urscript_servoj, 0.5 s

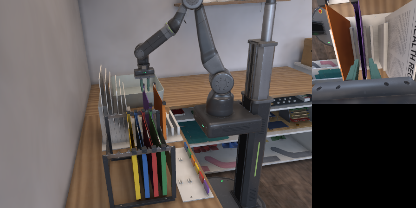R joints 16 27 99 1 54 75, 441 -174 269, 0 1 -100, 100 -1 0, 24. Torso joints 526. Base. Camera 592 1194 766, -14 -91 -40, -98 17 -5
servoj([0.2755, 0.4749, 1.7219, 0.0102, 0.9485, 1.3016])
rq_move(200)
set_torso([0.526])
set_base([0.000, 0.000, 0.0000])

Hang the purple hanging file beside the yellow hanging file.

servoj([0.3153, 0.5889, 1.7534, -0.0032, 0.7951, 1.2617])
set_base([0.000, 0.000, 0.0001])
